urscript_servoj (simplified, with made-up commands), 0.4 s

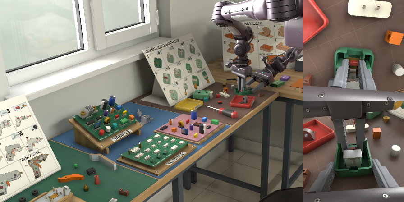R joints 61 48 -121 85 14 27 -125, 451 -84 758, 21 87 -45, 97 -23 -1, 65. L joints 81 -2 -117 68 -62 1 59, 462 -38 767, -1 0 -100, 97 -24 -1, 17. Torso joints 742. Base. Camera -827 1508 1478, 75 -56 -36, -62 -78 -6
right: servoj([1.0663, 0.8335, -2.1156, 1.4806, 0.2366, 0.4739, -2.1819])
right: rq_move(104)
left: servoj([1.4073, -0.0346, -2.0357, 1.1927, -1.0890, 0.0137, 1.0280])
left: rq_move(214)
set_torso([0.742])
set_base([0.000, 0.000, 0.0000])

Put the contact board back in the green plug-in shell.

right: servoj([1.0665, 0.8325, -2.1163, 1.4804, 0.2347, 0.4730, -2.1827])
right: rq_move(126)
left: servoj([1.4228, -0.0252, -2.0208, 1.2140, -1.1059, 0.0145, 1.0438])
left: rq_move(223)
set_base([0.000, 0.000, 0.0001])
